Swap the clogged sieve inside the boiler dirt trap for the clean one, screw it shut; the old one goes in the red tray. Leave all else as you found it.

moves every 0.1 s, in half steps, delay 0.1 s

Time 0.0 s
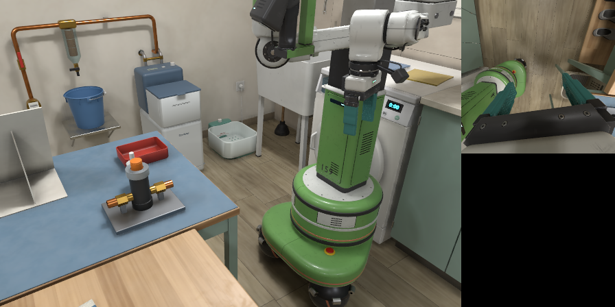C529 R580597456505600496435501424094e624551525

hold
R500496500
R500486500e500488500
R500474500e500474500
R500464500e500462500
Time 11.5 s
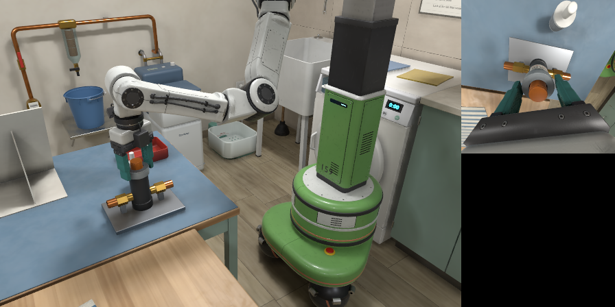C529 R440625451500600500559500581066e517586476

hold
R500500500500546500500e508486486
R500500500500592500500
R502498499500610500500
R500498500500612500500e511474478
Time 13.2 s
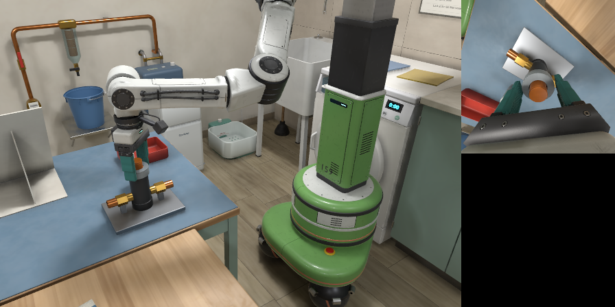C529 R440625451500600500460500409066e522565462

R502498501500612500500
R499500502500612500500
R500500500500612500500e500478492
R500498500502612501500
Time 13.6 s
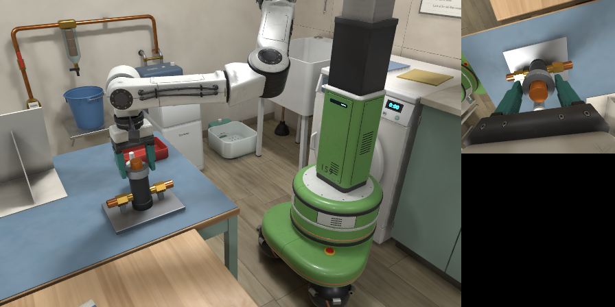C529 R440625451500600500405500468066e522561460

R502498501500612500500
R500500500500612500500e500478492
R500500500500612500500
R500498500500606500460
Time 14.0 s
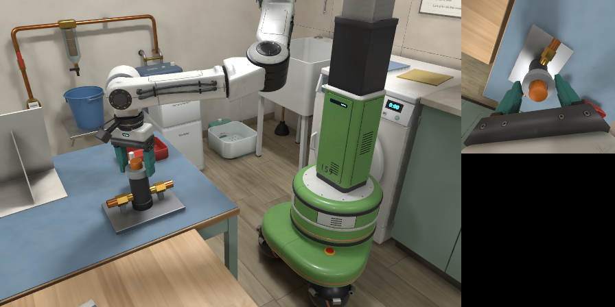C529 R440625451500600500413500549066e521557458

R499500502500574500460
R500500500500536500460
R500498500502508501460
R500498500502490501490
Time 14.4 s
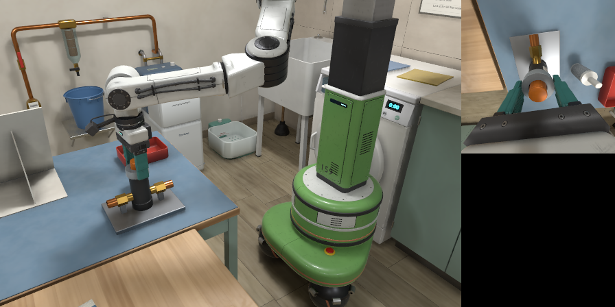C529 R440625451500600500443500582058e521556458

R500498500500472500490
R500498500499456502490e502502501
R500498500501430502500
R500498500502406501500
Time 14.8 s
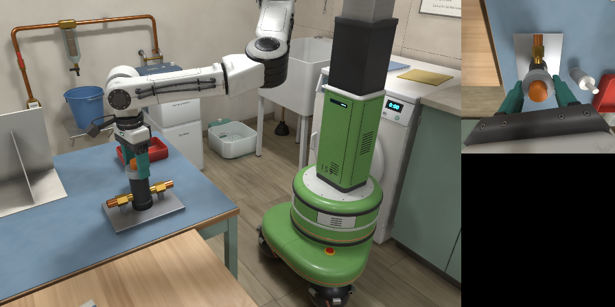C529 R440625451500600500424500565058e521557458

R500498500499394502500e503516505
R500498500499392502500
R500498500500392500500
R500498500500394500500e502518507
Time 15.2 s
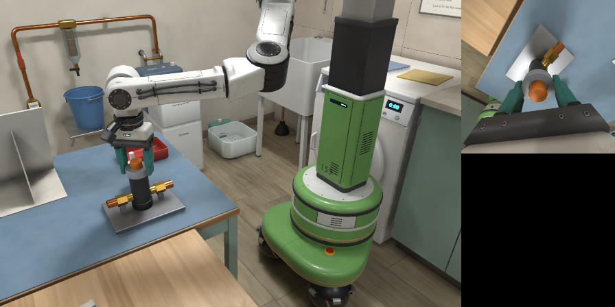C529 R440625451500600500400500494058e521561460

R500498500499394502500
R500498500499392502500
R500498500500392500500e502518509
R502498501500394500500
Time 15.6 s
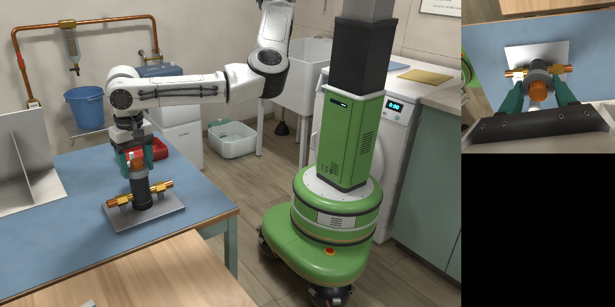C529 R440625451500600500435500424058e521565462

R502498501500394500500
R502498501500392500500
R502498501500392500500e499520510
R502498501500392500500
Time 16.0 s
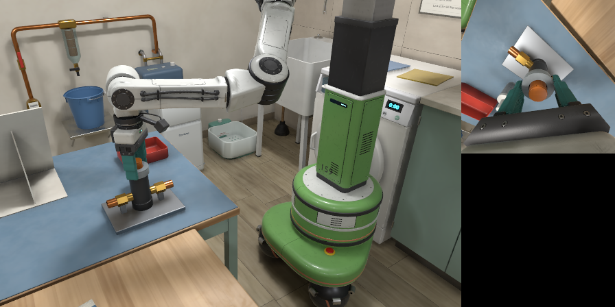C529 R440625451500600500508500400058e521570464

R502498501500392500500
R502498501500394500500
R502498501500394500500e496520513
R502498501500392500500
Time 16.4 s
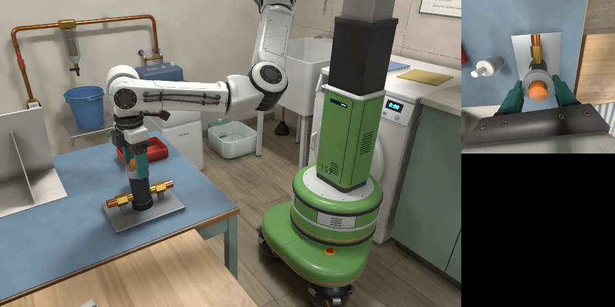C529 R440625451500600500576500435058e521575467

R502498501500392500500
R502498501500394500500e493524517
R502498501500394500500
R499498502500392500500
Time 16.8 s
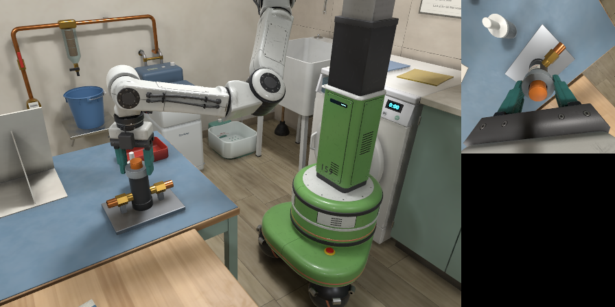C529 R440625451499600500600501509058e519580471

R499498502500392500500e489522517
R500498500500398500510
R500498500500430500508
R500498500500464500500
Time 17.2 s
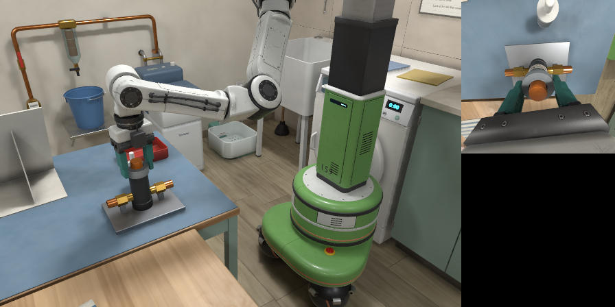C529 R440625451500600500566500575058e517584475

R500498500500486500500
hold
hold
hold
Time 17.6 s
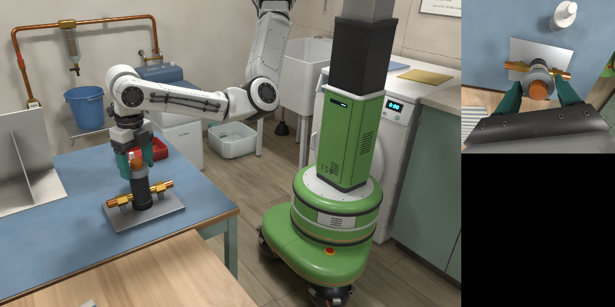C529 R440624451500600500558500581066e517585475

hold
R499500502500546500500
R499500502500592500500e511476478
R502498499500610500500
R502498499500612500500
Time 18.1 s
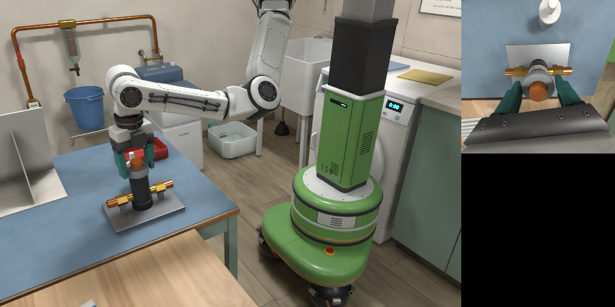C529 R440624451500600500587500549066e519581472

R500500500500612500500
R500500500500612500500e506470479
R499500502501612498500
R500498500500612500500
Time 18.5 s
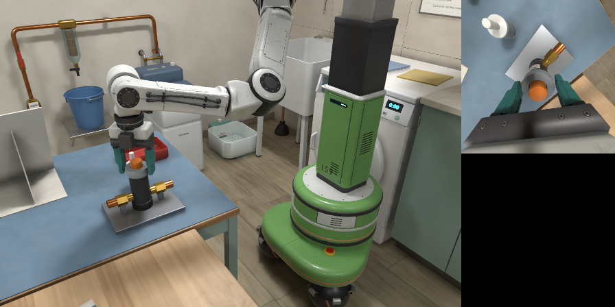C529 R440624451500600500595500469066e520575468

R500498500500612500500
R502498501500612500500e506472481
R499500502500612500500
R500500500500612500500
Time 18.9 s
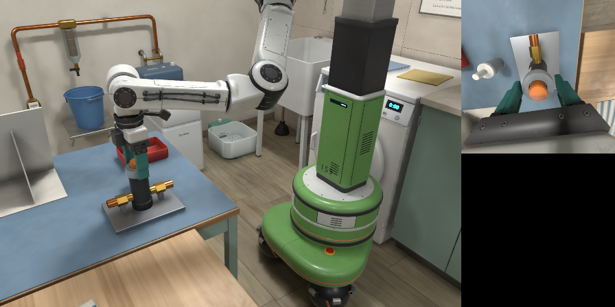C529 R440624451500600500541500409066e521570464

R500498500500612500500e502474486
R500498500500612500500
R502498501500612500500
R502500501500612500500e501476490
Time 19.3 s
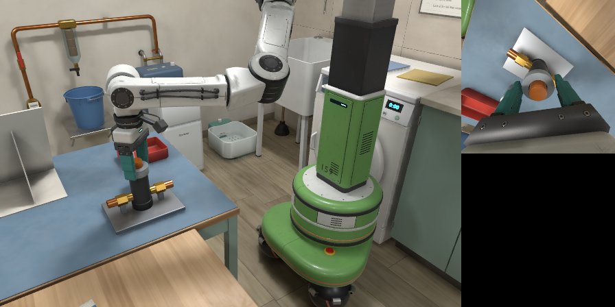C529 R440624451500600500460500408066e522565462

R500498500500612500500
R500500500500612500500
R500500500500612500500
R500498500500612500500e501476490
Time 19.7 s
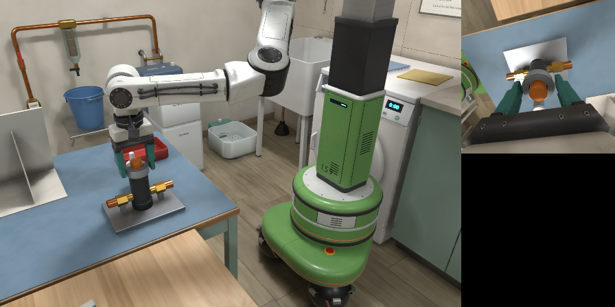C529 R440625451500600500405500468066e522561460

R500498500500612500500
R500500500500612500500
R500500500502612501500
R500500500500606500460e500480494
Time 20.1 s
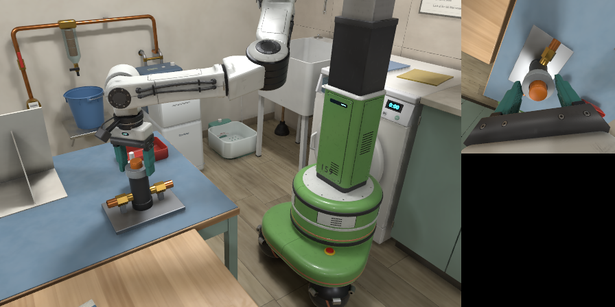C529 R440624451500600500412500548066e521557458

R500498500500574500460
R500498500500538500460
R499500502502508501500
R502500501500490500500
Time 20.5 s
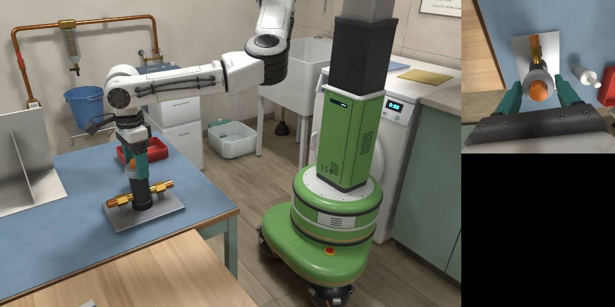C529 R440624451500600500443500582065e521555458

R502498501500474500460
R502498501500456500490
R502498501500428500490
R502498501500404500490e503512503
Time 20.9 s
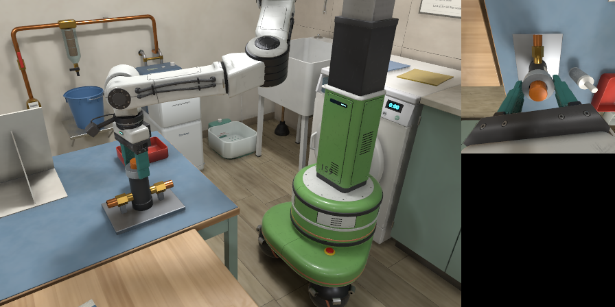C529 R440624451500600500424500566059e521557458

R502498501500394500500
R502498501500392500500
R500498500500392500500e502516507
R500498500500392500500
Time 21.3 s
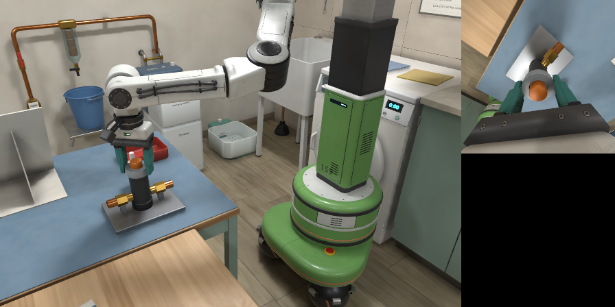C529 R440624451500600500400500495059e522560459

R500498500500392500500
R500498500500392500500
R500498500500392500500e500518508
R500498500500392500500
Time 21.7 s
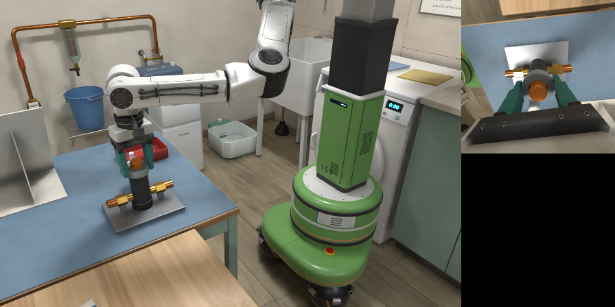C529 R440624451500600500434500425059e522564461

R500498500500392500500
R500498500500394500500e499520510
R500498500500394500500
R500498500500392500500
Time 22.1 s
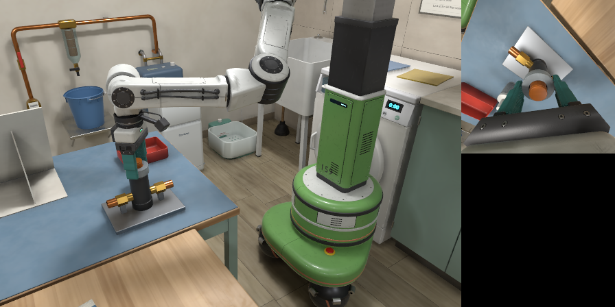C529 R440624451500600500507500400059e521569464

R500498500500392500500e497520512
R500498500500392500500
R500498500500392500500
R500498500500394500500e495524515
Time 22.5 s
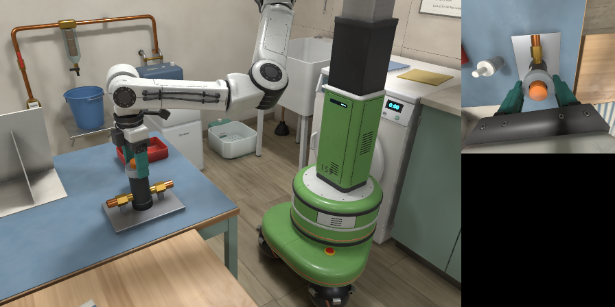C529 R440624451500600500577500436059e521574467

R500498500500394500500
R500498500500392500500
R500498500500392500500e493522517
R500498500500394500500
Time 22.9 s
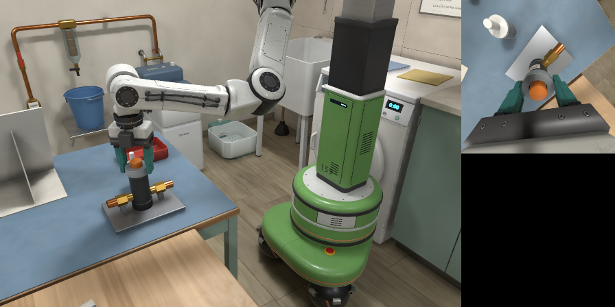C529 R440624451500600500600500510059e519579470

R500498500500394500500
R500498500500398500510e492520519
R500498500500428500508
R502498501500464500500
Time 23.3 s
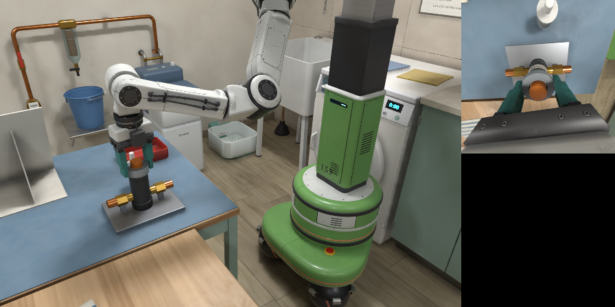C529 R440624451500600500567500575059e517583474

R502498501500486500500
hold
hold
hold
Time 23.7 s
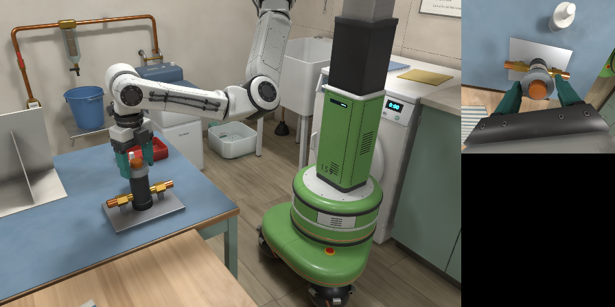C529 R440624451500600500558500581067e517584474

R500500500
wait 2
R500498500500544500500
R500498500500588500500
R500500500500606500500e513474477
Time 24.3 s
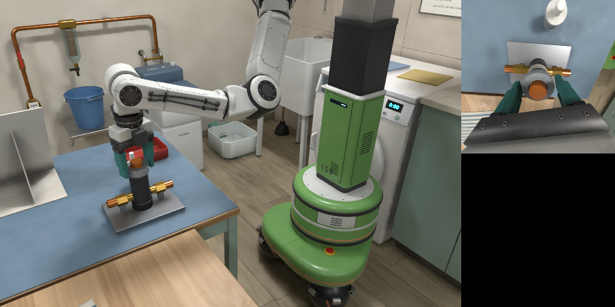C529 R440624451500600500581500559067e518582473

R499500502500608500500
R500498500502608501500
R500498500502608501500e508474481
R502500501500608500500
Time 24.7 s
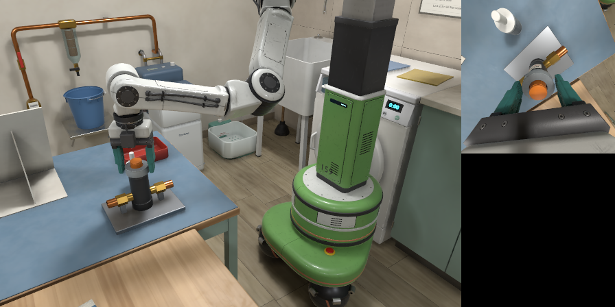C529 R440624451500600500599500483067e520577468

R502500501500608500500
R500498500500608500500e505474483
R500498500500608500500
R500500500500608500500
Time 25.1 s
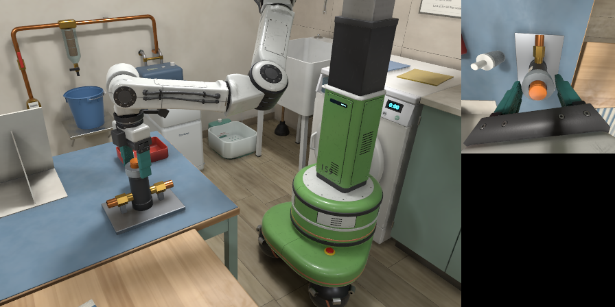C529 R440624451500600500556500417067e521571465

R499500502500608500500e502474486
R499498502500608500500
R500498500500608500500
R500500500500606500500
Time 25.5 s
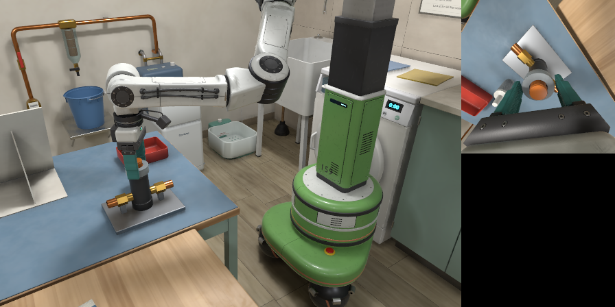C529 R440624451500600500480500402067e521566462

R500500500500606500500e501476488
R502498501500608500500
R501498498500608500500
R500498500500608500500
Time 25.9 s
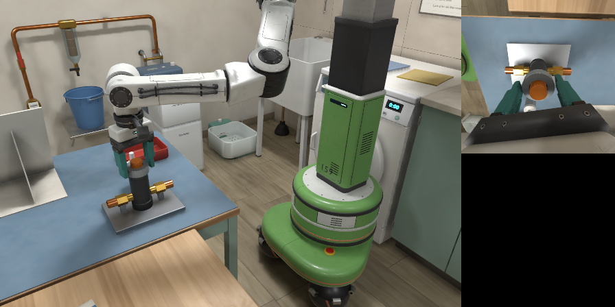C529 R440624451500600500416500446067e522562460

R499500502500602500460e500478492
R500500500500572500460
R500498500502536501460
R500500500502508501500
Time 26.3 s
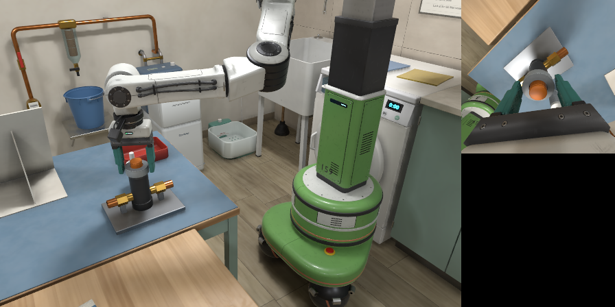C529 R440624451500600500400500497061e521559459

R502498501500490500460
R500498500500472500490
R500498500500454500490
R500498500500428500490
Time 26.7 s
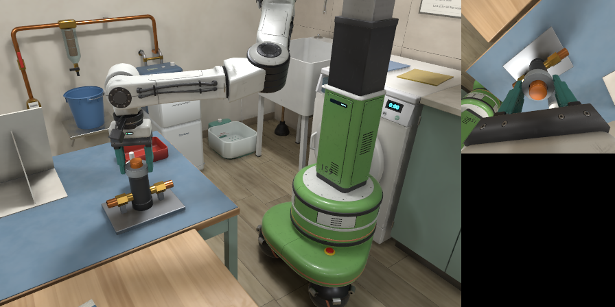C529 R440624451500600500402500478058e522560459

R500498500500404500500e503514505
R500498500500392500500
R500498500500390500500
R502498501500390500500
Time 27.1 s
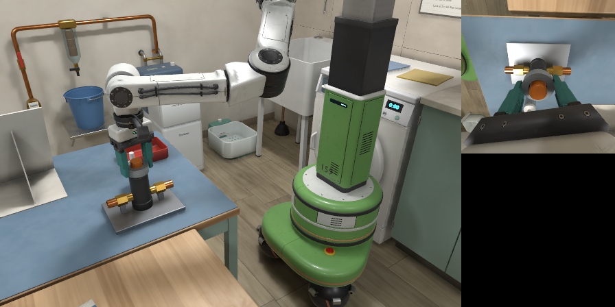C529 R440624451500600500444500417058e522564461

R502498501500390500500e499520510
R502498501500390500500
R502498501500388500500
R502498501500388500500e497520512
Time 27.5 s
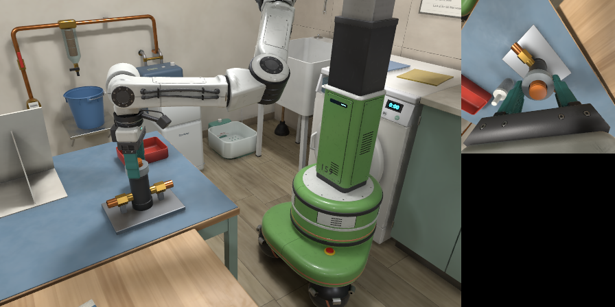C529 R440624451500600500522500402058e522569464

R502498501500390500500
R502498501500390500500
R502498501500390500500e494524513
R502498501502390501500
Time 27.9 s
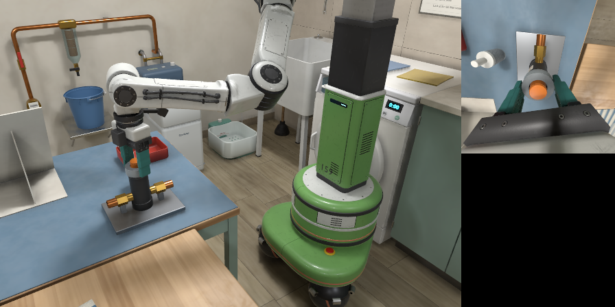C529 R440623451500600500586500449058e521574467

R502498501502390501500
R502498501502390501500e493524517
R499498502502388501500
R499498502500388500500
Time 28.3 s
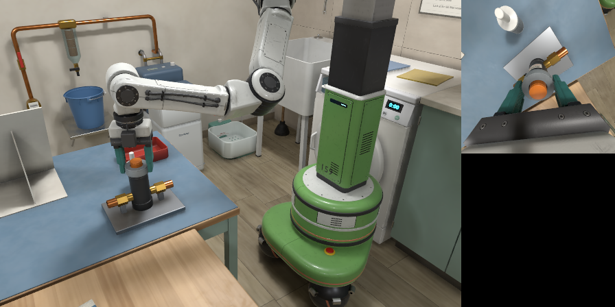C529 R440623451500600500596500529058e519579470

R500498500500392500500e492522521
R500496500502398501500
R500494500500402500500e496504505
R499494502500404500500e499502502
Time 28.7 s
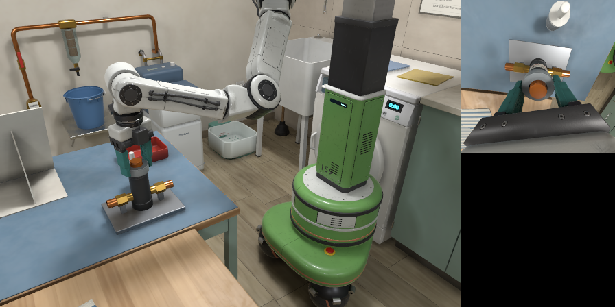C529 R440623451500600500549500587058e517583474

R500494500500412500500
R499496502500446500500
R502498501500480500500
R500498500
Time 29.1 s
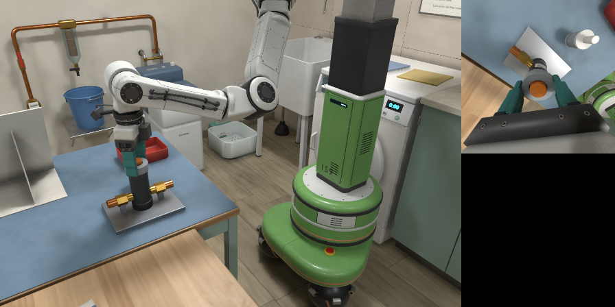C529 R440622451500600500509500600058e517584475

hold
hold
hold
R500484500
R500466500
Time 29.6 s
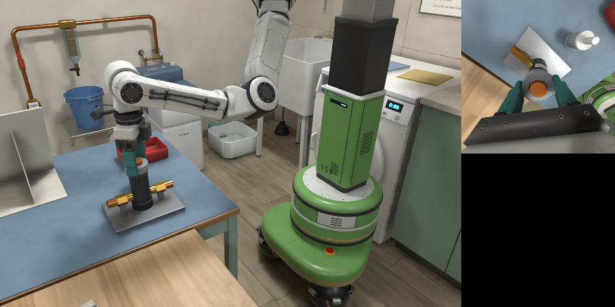C529 R440622451500600501509499600058e516584475

R499446502500502500500
R497434503500506500500e490468478
R484436506500510500500e480462475
R468448509500516500500e471458479
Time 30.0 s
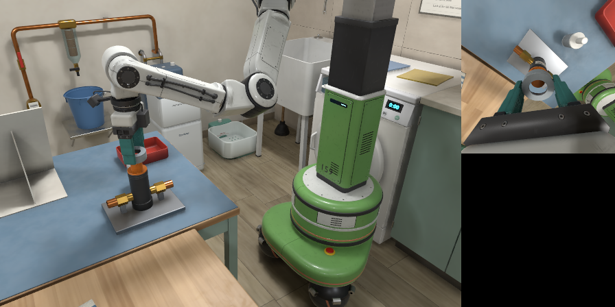C529 R439610451499600500512500599058e514578471

R449476516501522498500e462454480
R434502520500528500500e453458490
R420532522500538500500e442474506
R414552524499548502500e436484519
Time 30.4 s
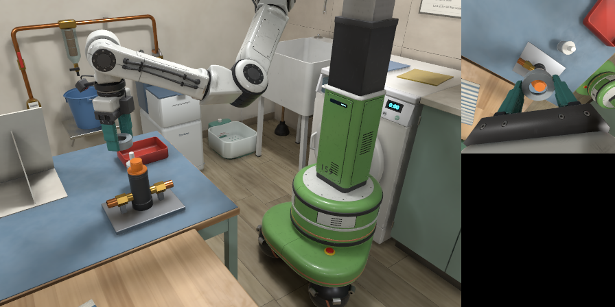C529 R427607455500600500530499596058e503570469

R415568525499554502500
R422576523499558502500
R429588521499556502500
R437592517499552502500
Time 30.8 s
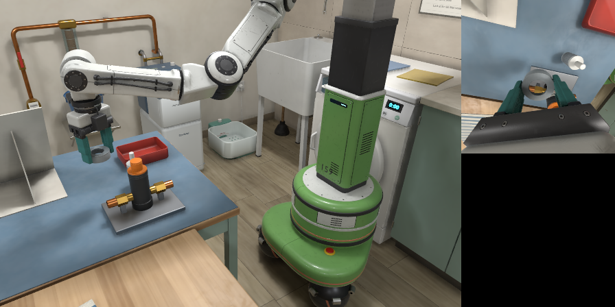C529 R410622460501600501565499576058e489568476

R448600514499546502500
R459602511499540502500
R477594508499526502500
R491578503498514501500
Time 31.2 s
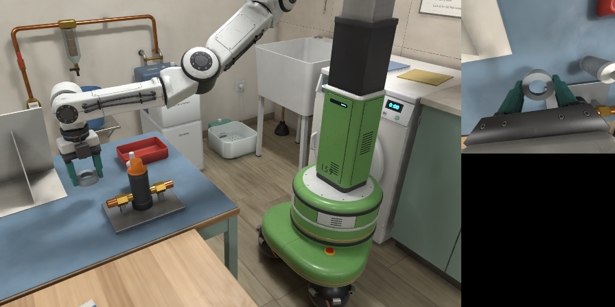C529 R399643462501600501585499553058e476568486

R498556499
R500536500499502502500
R501516498
R502506501
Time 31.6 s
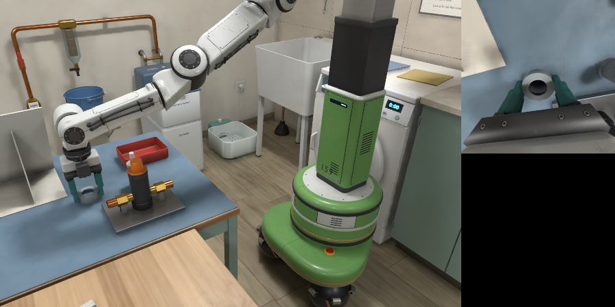C529 R399653463500600500587500549058e473568490

hold
hold
R500498500500500500518
hold
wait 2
